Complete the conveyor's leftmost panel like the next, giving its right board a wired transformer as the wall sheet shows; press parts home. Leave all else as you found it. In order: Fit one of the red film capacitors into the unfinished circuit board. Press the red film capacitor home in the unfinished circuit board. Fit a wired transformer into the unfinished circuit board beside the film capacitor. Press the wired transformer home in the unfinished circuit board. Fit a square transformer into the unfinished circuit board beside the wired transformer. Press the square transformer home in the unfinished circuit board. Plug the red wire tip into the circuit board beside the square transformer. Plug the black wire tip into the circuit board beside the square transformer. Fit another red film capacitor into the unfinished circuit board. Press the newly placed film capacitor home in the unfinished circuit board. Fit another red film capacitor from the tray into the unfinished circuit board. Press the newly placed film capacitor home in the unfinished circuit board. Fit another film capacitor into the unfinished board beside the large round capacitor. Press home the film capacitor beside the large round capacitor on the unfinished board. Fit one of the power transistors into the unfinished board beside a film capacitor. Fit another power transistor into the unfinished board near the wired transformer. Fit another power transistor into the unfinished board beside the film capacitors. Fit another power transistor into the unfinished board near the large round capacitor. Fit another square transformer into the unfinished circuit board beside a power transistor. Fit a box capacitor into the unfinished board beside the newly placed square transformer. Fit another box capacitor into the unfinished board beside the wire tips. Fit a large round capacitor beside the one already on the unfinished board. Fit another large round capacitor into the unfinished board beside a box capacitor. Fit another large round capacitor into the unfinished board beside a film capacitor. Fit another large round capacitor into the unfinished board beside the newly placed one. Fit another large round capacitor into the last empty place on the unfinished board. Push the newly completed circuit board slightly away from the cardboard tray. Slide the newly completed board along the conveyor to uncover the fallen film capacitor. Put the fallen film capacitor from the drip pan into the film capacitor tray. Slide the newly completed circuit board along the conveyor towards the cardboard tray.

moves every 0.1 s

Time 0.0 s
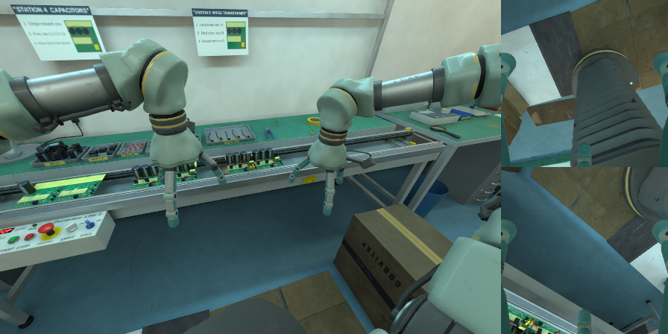C534 R548588350500600500411500454142t500418647i571541647m429541647e599510309 L465571328500600500589500546142t500582647i571459647m429459647e411524281 E473534

R498501500 L499502500
R498499501 L498499500
R498493501e506495496 L498494500e510488502
R498485501e506487496 L498485500e510480502
R498477500e506479496 L499477500e510472502
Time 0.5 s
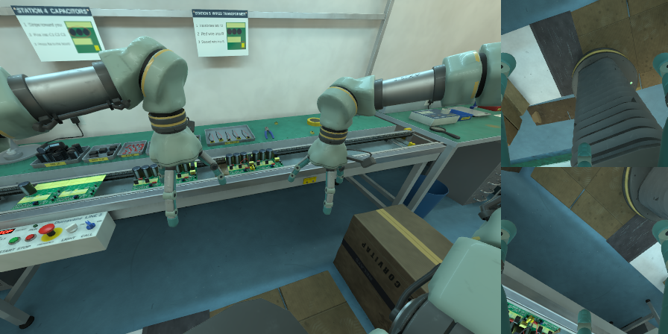C534 R548588350499600500411499454142t500418647i571541647m429541647e598509309 L465570328500600500589500546142t500582647i571459647m429459647e411523281 E473534

R498472500e506476495 L499472500e511468502
R498473500e506476495 L499474500e511469502
R499476501e506479496 L498477500e510471503
R499478501e506480497 L498479500e510473503
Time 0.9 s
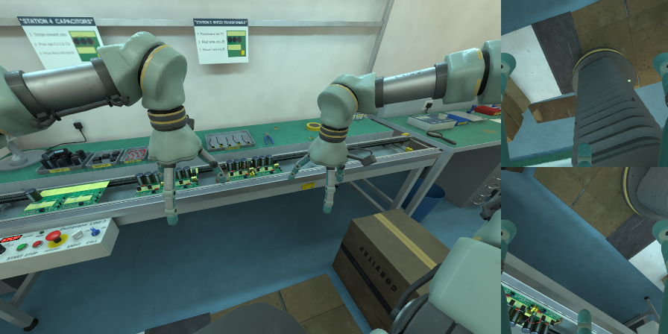C534 R548586350499600500411500454142t500418647i571541647m429541647e598509309 L465569328500600500589500546142t500582647i571459647m429459647e411523281 E473534

R498478501e506480497 L498478501e510472503
R498478500e506479497 L498478501e510472503
R498478500e506478496 L498478500e510471503
R498478500e507479497 L498479500e510472503
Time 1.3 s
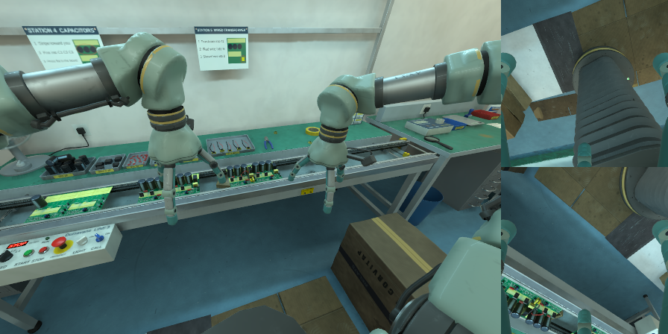C534 R548587350500600500411500454142t500418647i571541647m429541647e598508309 L465569328500600500589500546142t500582647i571459647m429459647e411522280 E473534

R498482501e507481498 L499483500e509475504
R498490501e507489498 L499490500
Re507498498
L498502501
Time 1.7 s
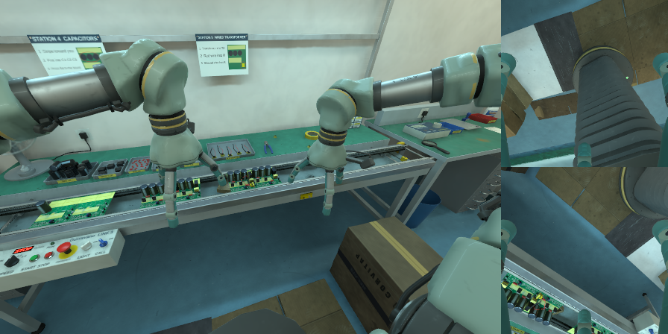C534 R548589351499600500411499454142t500418647i571541647m429541647e598510310 L465571328500600500589500546142t500582647i571459647m429459647e411524281 E473534

hold
hold
hold
hold
R499501500
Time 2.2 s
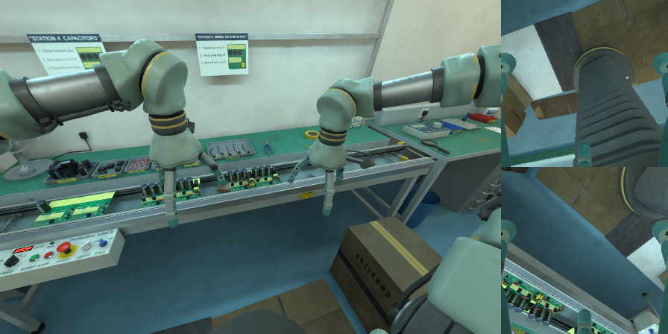C534 R548588350499600500411499454142t500418647i571541647m429541647e598510309 L465571328500600500589500546142t500582647i571459647m429459647e411524281 E473534

R501501501
R504501501500499500500
R508501501500499501500
R511501500500498502500
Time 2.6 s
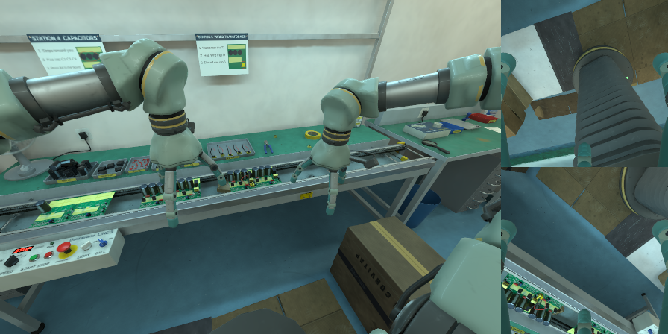C534 R551588351499600500412499453142t500418647i571541647m429541647e600510308 L465571328500600500589500546142t500582647i571459647m429459647e411524281 E473534

R514502499500497502500
R515502499501497502500
R516504498501496502500
R517506498500495503500
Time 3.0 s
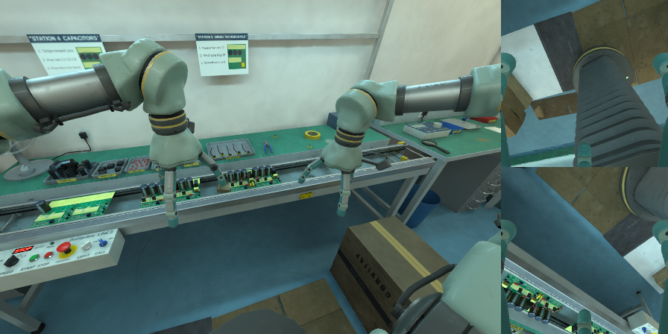C534 R557589350495600501414496449142t500418647i571541647m429541647e607514304 L465571328500600500589500546142t500582647i571459647m429459647e411524281 E473534

R517508497500494504500
R517510496500493504500
R515513495500492505500
R512515495499490505500e523529486
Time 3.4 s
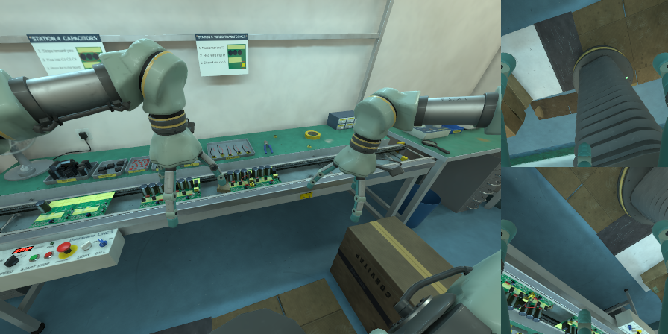C534 R564593348488599500420491441142t500418647i571541647m429541647e615522299 L465571328500600500589500546142t500582647i571459647m429459647e411524281 E473534

R509518495499488506500e523534487
R505520495500487506500e520536490
R500522495500485507500e517537492
R494522495500483507500e513535495
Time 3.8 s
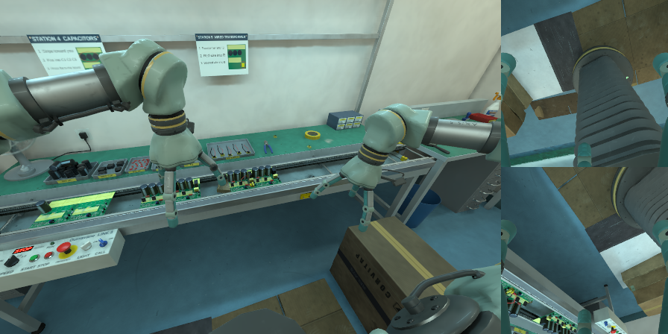C534 R566600346480598497433484428142t500418647i571541647m429541647e622535297 L465571328500600500589500546142t500582647i571459647m429459647e410524281 E473534

R489523495500481507500e510536498
R484523497501479507500e505534503
R478522498501477507500e502533507
R474520499502475507500e498531512
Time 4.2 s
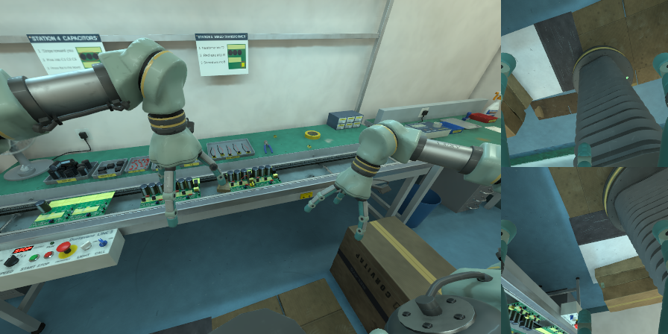C534 R560608344472596491457479412142t500418647i571541647m429541647e623550299 L465571328500600500589500546142t500582647i571459647m429459647e410524281 E473534

R470518499503474507500e494526514
R466516500504472507500e491524516
R464513500505471506500e488521520
R463510501506471505500e485517522
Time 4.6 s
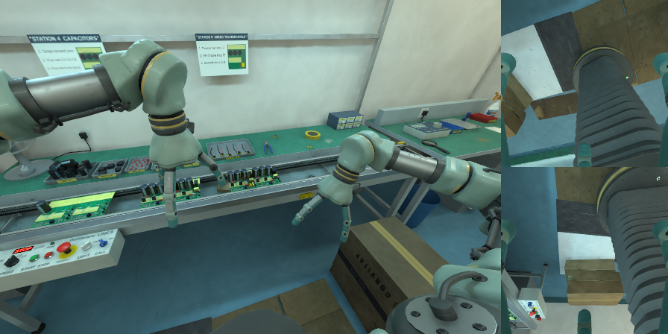C534 R548614343468594485493482402142t500418647i571541647m429541647e619563307 L465571328500600500589500546142t500582647i571459647m429459647e410524281 E473534

R463506502506470503500e483509524
R463504502507470502500e482502524
R464500503508470501500e480499524
R466498502508471500500e479496523
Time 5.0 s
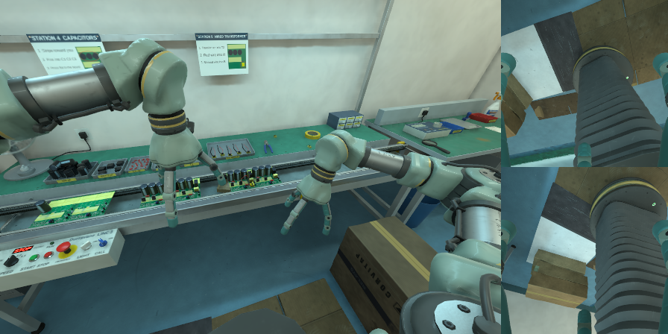C534 R535614344472594482531491405142t500418647i571541647m429541647e610566318 L465571328500600500589500546142t500582647i571459647m429459647e411524281 E473534

R468496502508471499500e479492522
R471494503509472498500e479490520
R474492504509474497500e480487518
R477491505509475496500e482483515 Le511495503
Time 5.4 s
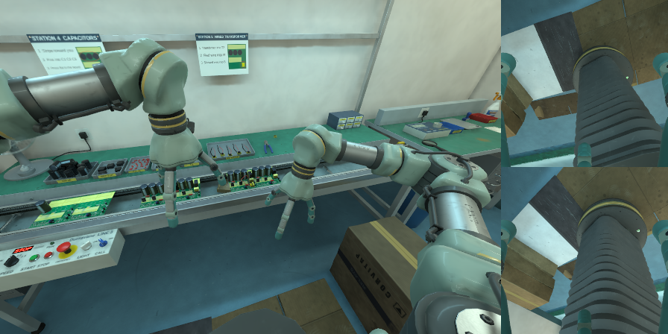C534 R526612345481597484562500422142t500418647i571541647m429541647e600563327 L465571328500600500589500546142t500582647i571459647m429459647e411524281 E473534

R481491505508477496500e484480513 Le511496503
R484491505508479495500e485480510
R486490505508481495500e486479508
R488490505508483495500e488480506
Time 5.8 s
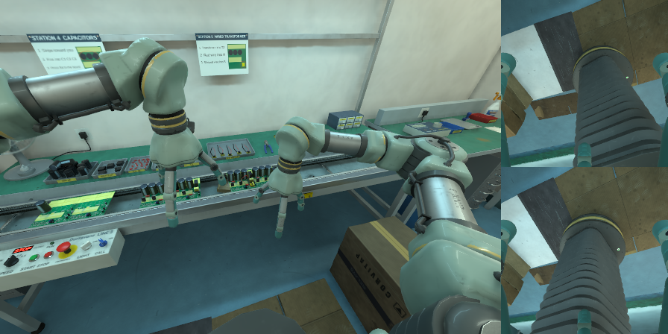C534 R520608347490599491581503442142t500418647i571541647m429541647e592556333 L465571328500600500589500546142t500582647i571459647m429459647e411524281 E473534

R490490505507485495500e490480504
R492491504506487495500e494484502
R494493504505489495500e495486501
R495494504504491496500e499487499
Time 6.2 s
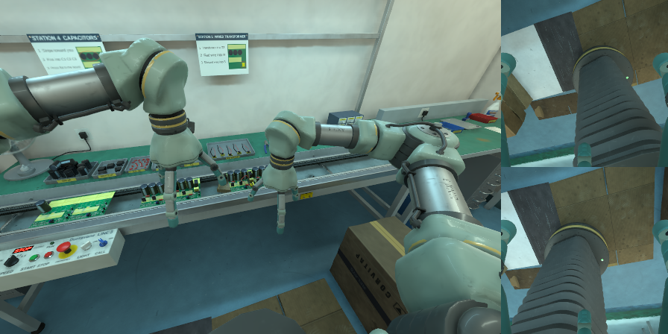C534 R518604348497600497590501456142t500418647i571541647m429541647e586549336 L465571328500600500589500546142t500582647i571459647m429459647e411524281 E473534

R496495503503493497500
R497496502502495498500
R498498502501497498500
R498500501
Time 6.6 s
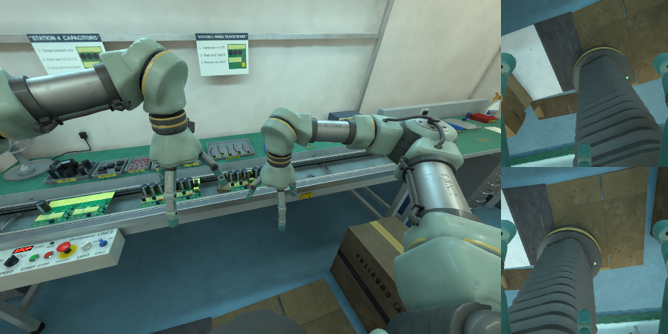C534 R518602349499600500592500461142t500418647i571541647m429541647e584546336 L465571328500600500589500546142t500582647i571459647m429459647e411524281 E473534

hold
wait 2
R498502500
R497503501
hold
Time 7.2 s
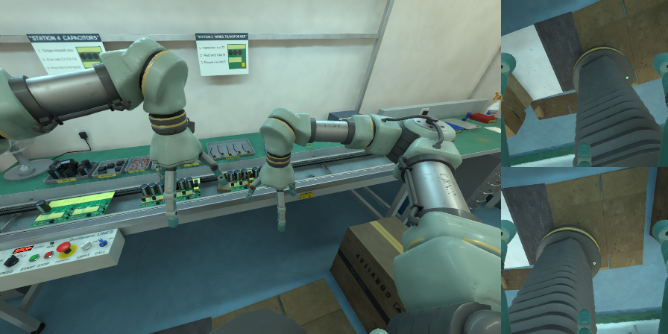C534 R518603349500600500592500462142t500418647i571541647m429541647e583546337 L465571328500600500589500546142t500582647i571459647m429459647e411524281 E473534

hold
hold
hold
Rt500508500i493496500m507496500 L483510489500493500500t500492500i493504500m507504500
Rt500512500i490494500m510494500 L468519478500486500500t500488500i489506500m511506500
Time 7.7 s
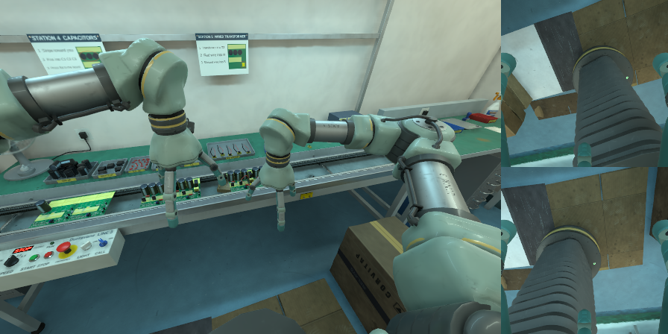C534 R517603349500600500592500462142t500420647i570540647m430540647e583546336 L464571327500600500588500548142t500581647i570460647m430460647e409524280 E473534

Rt500511500i490494500m510494500 L456525470500482499500t500489500i490506500m510506500
Rt500509499i491495499m509495499 L455525469500481499500t500491500i491505500m509505500
Rt500506500i491495500m509495500 L456525469500481500500t500494500i490506500m510506500
R499501500t500505500i491495500m509495500 L458525470499481500500t500495500i490506500m510506500
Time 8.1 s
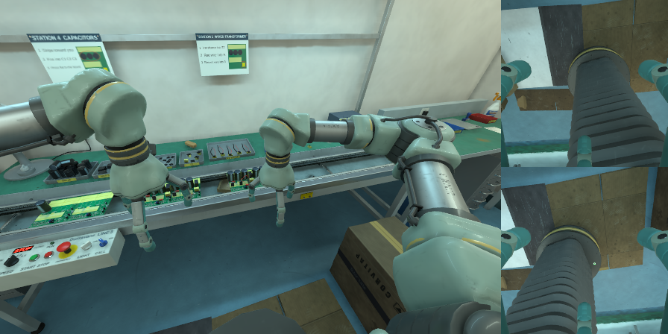C534 R518603349500600500592500462115t500433647i557533647m443533647e584546337 L449580315500600501574499568116t500567647i557467647m443467647e392531271 E473534

Rt500505500i490494500m510494500 L458525471499481500500t500495500i491505500m509505500e467518476
Rt500507500i496498500m504498500 L457525470499481500500t500493500i496502500m504502500e468520474
R498501501501500500500t500508500i496498500m504498500 L456525470499481500500t500492500i496502500m504502500
Rt500508500i497498500m503498500 L456525470500481500500t500492500i497502500m503502500
